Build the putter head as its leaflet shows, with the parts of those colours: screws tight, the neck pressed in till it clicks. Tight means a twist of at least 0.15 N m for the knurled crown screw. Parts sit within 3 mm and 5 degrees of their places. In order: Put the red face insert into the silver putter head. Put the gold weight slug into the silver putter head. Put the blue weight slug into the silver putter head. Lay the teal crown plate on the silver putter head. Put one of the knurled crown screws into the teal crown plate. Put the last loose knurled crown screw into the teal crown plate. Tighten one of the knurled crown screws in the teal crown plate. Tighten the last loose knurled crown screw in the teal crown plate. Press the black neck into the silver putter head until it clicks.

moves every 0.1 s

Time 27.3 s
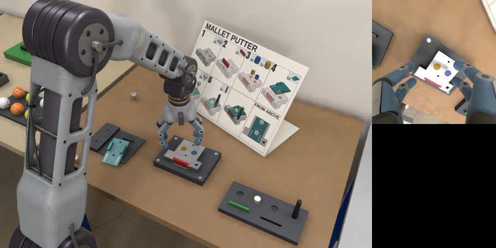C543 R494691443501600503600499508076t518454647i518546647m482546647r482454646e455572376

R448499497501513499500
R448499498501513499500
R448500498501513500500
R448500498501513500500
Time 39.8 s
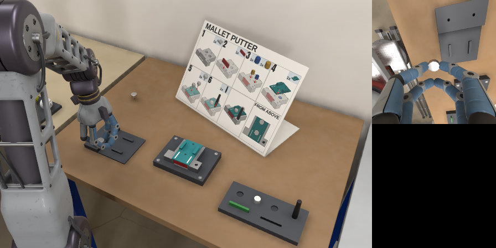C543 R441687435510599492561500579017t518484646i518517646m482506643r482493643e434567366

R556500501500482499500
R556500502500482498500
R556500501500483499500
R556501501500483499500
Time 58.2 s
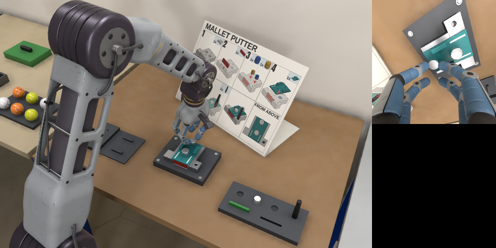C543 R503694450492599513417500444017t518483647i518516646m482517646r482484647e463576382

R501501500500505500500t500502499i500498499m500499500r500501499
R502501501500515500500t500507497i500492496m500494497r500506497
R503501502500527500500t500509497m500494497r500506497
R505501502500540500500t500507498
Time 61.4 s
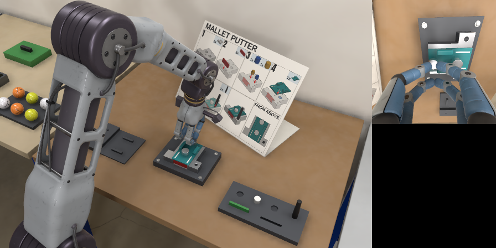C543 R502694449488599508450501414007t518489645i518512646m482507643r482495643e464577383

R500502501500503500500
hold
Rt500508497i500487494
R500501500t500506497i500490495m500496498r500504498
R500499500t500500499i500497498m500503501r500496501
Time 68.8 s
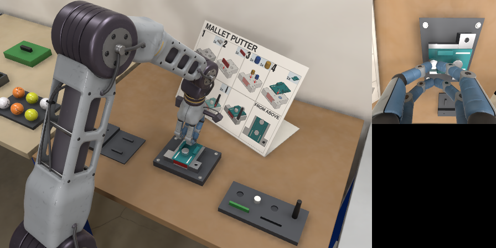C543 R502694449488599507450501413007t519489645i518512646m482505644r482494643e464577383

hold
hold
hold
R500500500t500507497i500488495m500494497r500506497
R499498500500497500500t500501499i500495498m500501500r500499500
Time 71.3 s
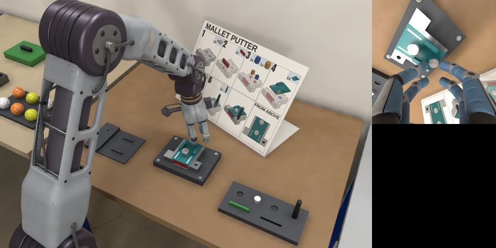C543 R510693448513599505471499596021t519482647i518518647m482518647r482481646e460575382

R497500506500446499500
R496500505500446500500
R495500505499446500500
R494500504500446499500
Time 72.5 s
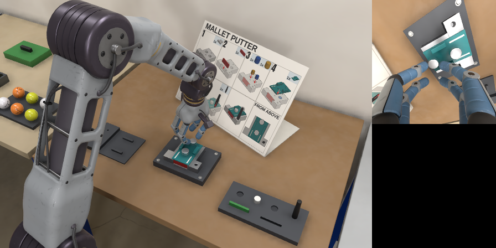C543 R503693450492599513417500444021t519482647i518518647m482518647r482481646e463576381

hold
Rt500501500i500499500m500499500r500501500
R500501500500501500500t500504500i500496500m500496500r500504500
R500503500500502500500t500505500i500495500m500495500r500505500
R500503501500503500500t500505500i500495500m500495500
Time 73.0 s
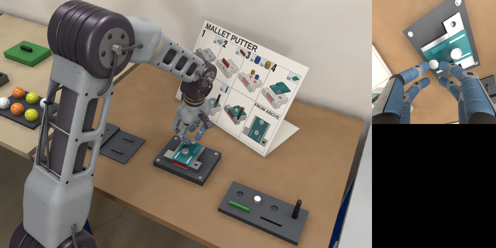C543 R503694450492599513416500445015t519485647i518516647m482516647r482484646e463576382

R500502501500505500500t500501499i500498499m500498499r500502499
R501501501500515500500t500504498i500493497m500494497r500506497
R503501501500527500500t500505498i500492497m500493497r500507497
R505501502500540500500
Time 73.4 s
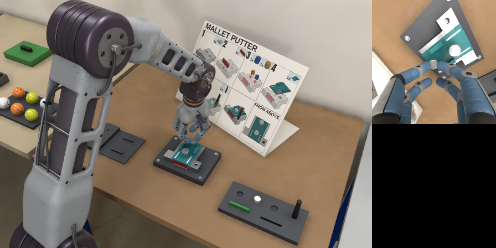C543 R504694451495599514407500464009t519488645i518512645m482510644r482490644e463576381

R507501501500549500500t500504499i500493498m500495499r500504499
R507501500501554500500t500504499i500491497m500496499r500504499
R507501499501555500500t500504498i500490496m500496498r500504498
R507502498500554500500t500505498i500489496m500495498r500505498
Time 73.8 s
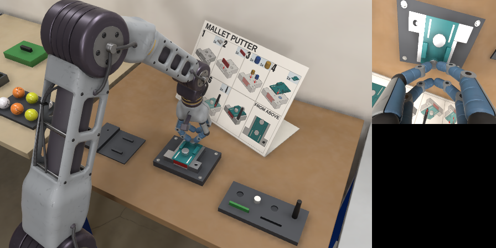C543 R507694451505599514407500536007t518489645i518512646m482506644r482493644e461575381

R506502497500553500500t500506497i500487495m500494497r500506497
R505502496500553500500t500507497i500486494m500493497r500507497
R505502494501555500500
R504502493501556500500
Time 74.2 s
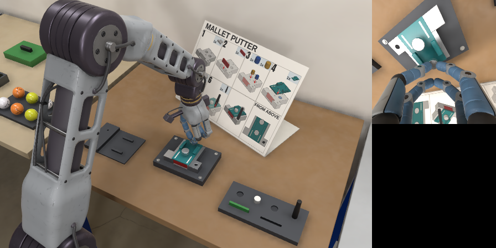C543 R509694449512599507458499591007t518489645i518512646m482506643r482494643e460575382

R502502492500557500500
R500502492500558500500
R499502492500560500500
R497502492500561500500
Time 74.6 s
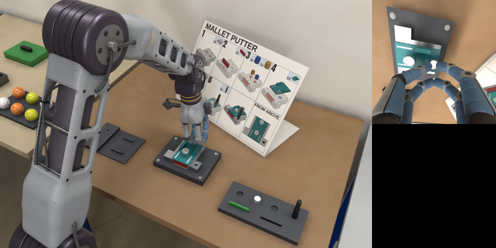C543 R509694445513599496539499592007t518489645i518512646m482506643r482494643e461576384

R495502492500561500500
R494502493500561501500
R493502495500562501500
R492501497499562501500
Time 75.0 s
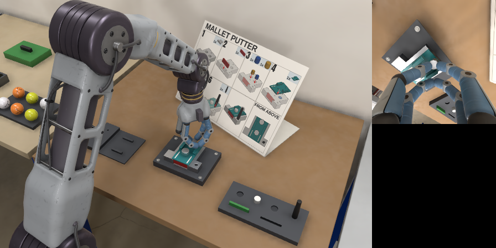C543 R507694443504599489596499529007t518490645i518512646m482506643r482494643e462578386

R491501498499562501500
R492501500499562501500
R492502502500562500500
R493502503500561500500
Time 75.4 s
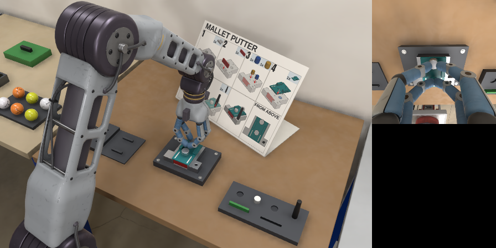C543 R503694443493599490583500444007t518489645i518512646m482506643r482494643e464578386

R494501505500561501500
R495501506500562501500
R497501507500562501500
R499501508500561501500
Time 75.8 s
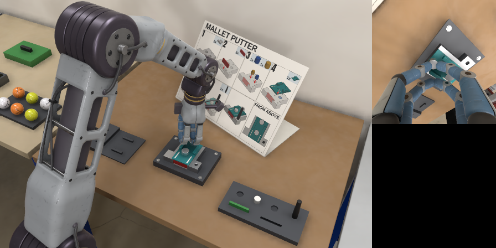C543 R502694446487599498520501402007t519489645i518512646m482506643r482494643e465578385

R500501507500554501500
R501501505501544500500
R501501504501528500500
hold
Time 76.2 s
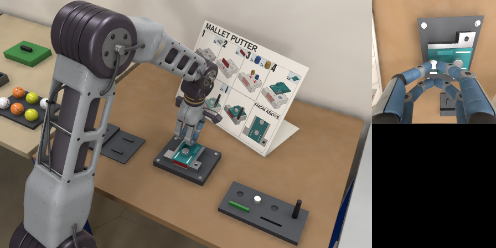C543 R502694449488599508449501414007t519489645i518512646m482506643r482494643e464577383

R500501501
hold
Rt500508497m500493497r500507497
R500500501t500506497i500489495m500496498r500504498
R500498500t500500499i500497499m500504501r500497501
R499497499500490500500t500494501i500505501m500511503r500490503
R498497497500475500500t500492501i500507501m500512503r500488503
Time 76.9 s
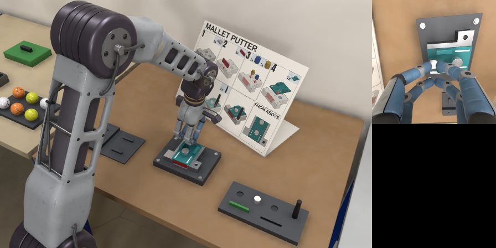C543 R502694449488599508451501413007t519488645i518511645m482509644r482491644e464577382

R498499496500459500500t500493502
R499499494500447500500r500495501
R501500492500440500500
R502500492499438500500
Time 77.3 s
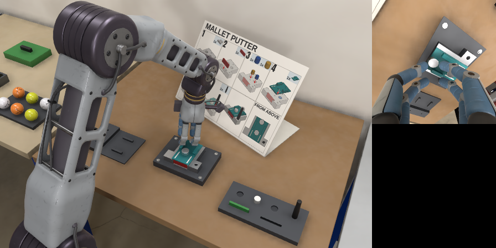C543 R501693446486599499519501402021t519481647i518518647m482518646r482482646e464578384

R504500493499438499500
R505500494500438499500
R506500495500438500500
R507500497499438500500
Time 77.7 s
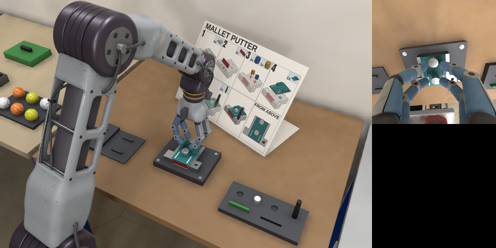C543 R503693443494599489588500453021t519481647i518518647m482518646r482482646e464578386

R508500499499438500500
R508500500500438500500
R508500501500438500500
R507500503500439499500
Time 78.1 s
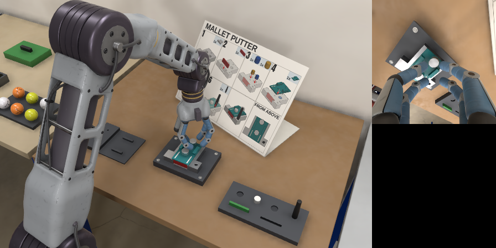C543 R507693443505599488592500540021t519481647i518518647m482518646r482482646e462577385

R506500506500439499500
R504500507500438500500
R504500507500439500500
R502500507500440499500
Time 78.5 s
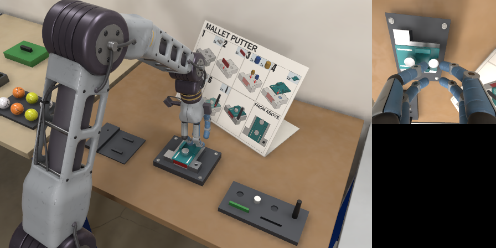C543 R510693446513599497528499596021t519481647i518519647m482518646r482482646e460576383

R500499508500442499500
R498499508500444500500
R497500506499446500500
R497500505500446499500
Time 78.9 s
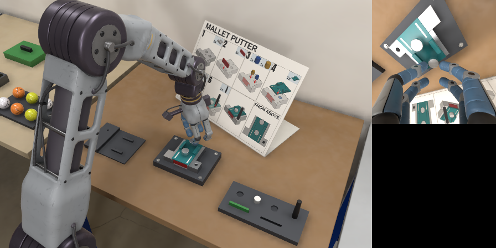C543 R509693449512599508449499586021t519481647i518519647m482518646r482482646e460575381

R496500505500446499500
R495500504500447500500
R493501503499447500500
R493500501500445500500
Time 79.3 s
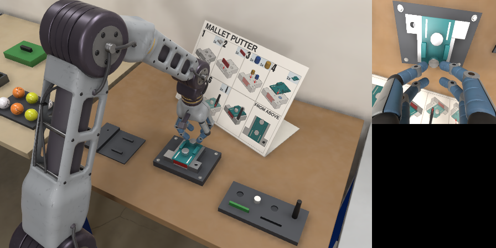C543 R507693451504599514404500527021t519481647i518519647m482518646r482482646e461575380

R493500500500444500500
R494500498500448500500
R494502498500456500500
R496501498500469500500
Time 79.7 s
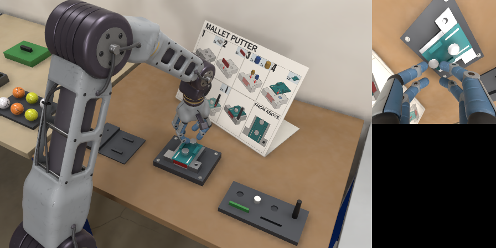C543 R503693450494599513410500456021t519481647i518519647m482518646r482482646e463576381

R499501499500485500500
R500500500
hold
hold
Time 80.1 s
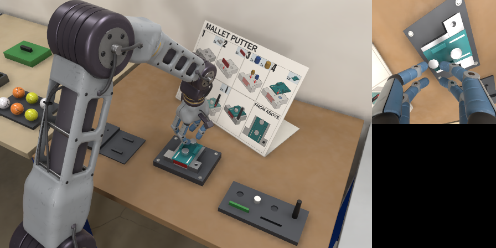C543 R503694450492599513417500444021t519481647i518519647m482518646r482482646e463576381

R500501500500501500500t500504500i500497500m500497500r500503500
R500503500500502500500t500505500i500495500m500496500r500504500
R500503501500503500500t500505500m500495500r500504500
R501501501500506500500t500504500i500496500m500496500r500504500
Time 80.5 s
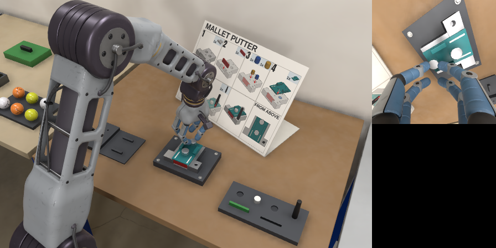C543 R503694450492599513416500446014t519485647i518515647m482515646r482485646e463576382

R502500501500517500500t500503499i500496499m500497499r500503499
R503501501500530500500t500506497i500492496m500494497r500506497
R505501502500543500500
R507501501500551500500t500506498i500490497m500492498r500507498
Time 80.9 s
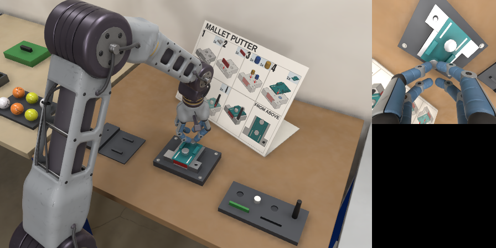C543 R505694451499599514400500492007t518489645i518512645m482509644r482491644e462576381

R507501500500554500500t500506498i500490497m500494498r500506498
R507501499501554500500i500489496m500494498r500506498
R507501498501553500500t500507497i500488495m500494497r500506497
R506501496500553500500t500508497i500486494m500493497r500507497
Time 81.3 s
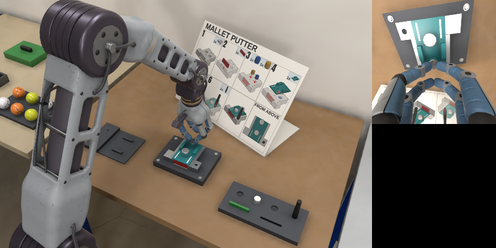C543 R508694450509599511423499564007t518489645i518512646m482506643r482493643e461575381

R505501495500554500500t500509497i500485494m500492497r500508497
R504501494500555500500
R503501493500556500500
R501501492500557500500t500508496i500487494m500494497r500506497
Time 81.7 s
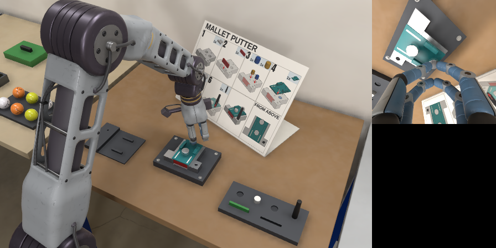C543 R510694447514599502492499600006t518490646i518512646m482505644r482494644e460576383

R500501492500558500500t500504498i500491496m500499499r500502499
R498501492500559500500t501503498i500494497m500501500r500499500
R497501492500561500500t501502499i500495498m500502501r500498501
R495501493500561500500t501503499i500493498m500499500r500501500
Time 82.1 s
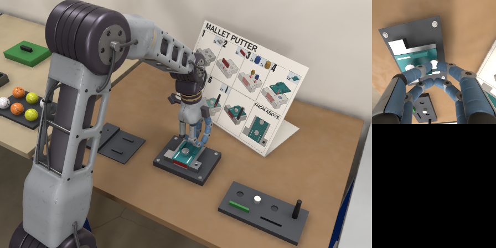C543 R508694444510599491570499571007t519490645i518513646m482507644r482492644e461577385

R494501495500561500500t500505498i500489496m500495498r500505498
R493501496500562500500t500506497i500487495m500494497r500506497
R492501497500562501500t500506498i500489496m500495498r500505498
R492501499500561501500t500505498i500490496m500497499r500503499
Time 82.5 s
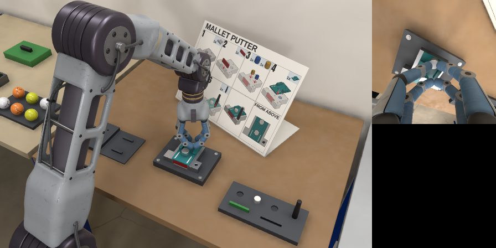C543 R505694443499599487600500491007t519490646i518512646m482506644r482493644e463578386

R492501501500561500500
R492502503500562500500t500504498i500491496m500498499r500502499
R493501504500562501500i500492497m500499499r500501499
R495501505500561501500t500503499i500493498r500501500
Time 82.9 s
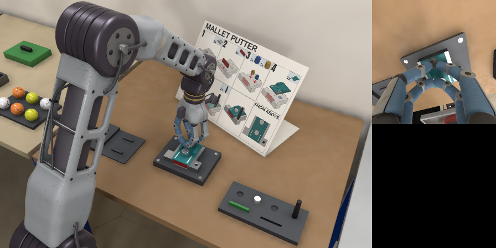C543 R502694444489599493557501418007t518490646i518512646m482507644r482493644e465578386

R496501507500561501500t500504498i500492497m500498499r500502499
R498501508500562500500t500506498i500490496m500496499r500504499
R500501508501561500500
R501501507501552500500
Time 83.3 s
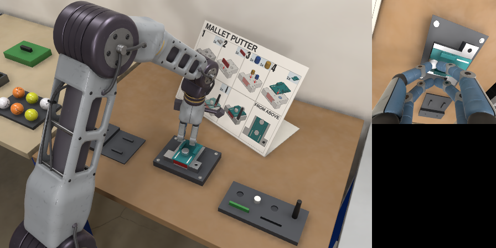C543 R501694448487599504474501403006t518489646i518512646m482506644r482493644e464577384

R502501505500541501500t500505498r500503499
R501501503500524501500t500504498i500493497m500499499r500501499
R500501501500509500500t500503499i500494498m500501500r500499500
Rt500502499i500495498
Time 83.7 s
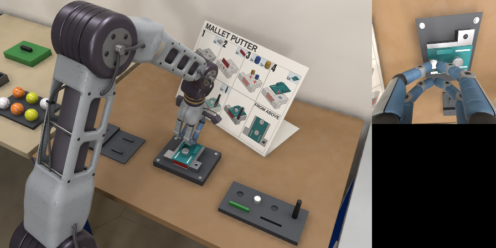C543 R502694449488599508447500415007t518489646i518512646m482507644r482492644e464577383

Rt500504499i500494498m500499500r500501500
Ri500493497m500498499
R500499500t500502499i500496498m500501500r500499500
R500497500500498500500t500497500i500502500m500507502r500494502
R499497499500487500500t500493500i500506500m500511502r500490502
R499497497500473500500t500492501i500507501m500510502r500490502
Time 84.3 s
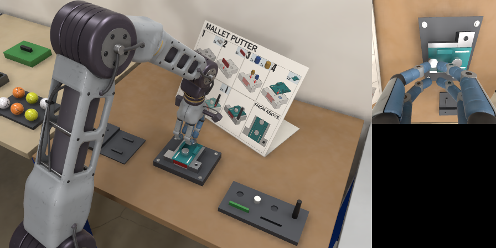C543 R501693449487599506457500410014t518485646i518514646m482514646r482486646e464577383

R499499495500457500500
R499500493500446500500
R500501493500441500500r500499500
R502500493500440500500
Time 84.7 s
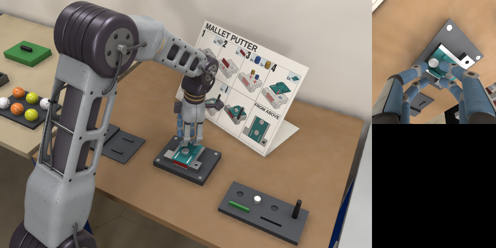C543 R501693445487599497532501405021t518481647i518518646m482518646r482481647e464578384

R504500493500440500500
R505500494499440500500
R506500495499440499500
R507500497500440499500
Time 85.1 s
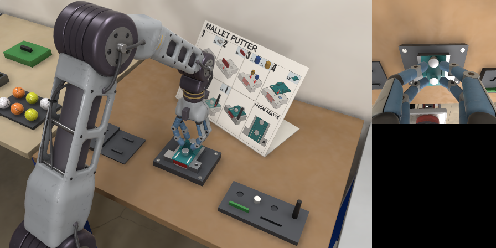C543 R504693443495599488593500463021t518481647i518518646m482518646r482481646e464578386

R508500498500439500500t500501500
R508500500500439500500
R507500502500440500500
R507499504500440499500
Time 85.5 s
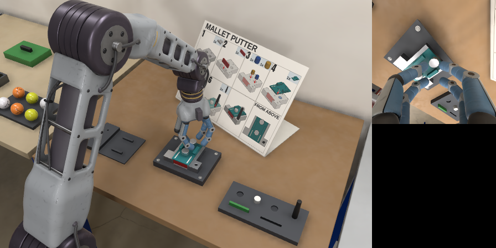C543 R507693443506599489588500547020t518482647i518518646m482518646r482481646e462577385

R506500505499440499500
R505499506499440500500
R504500507500440500500
R502500507500440500500
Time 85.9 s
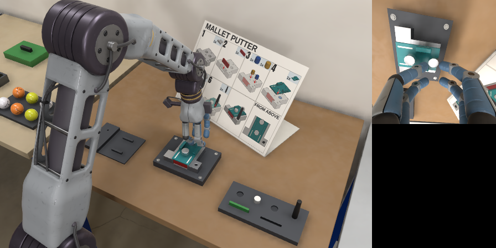C543 R510693446513599498521499598020t518482647i518518646m482518646r482481646e460576384

R500500507500442499500
R499500508500444499500
R498499507500445500500
R496500506499446500500
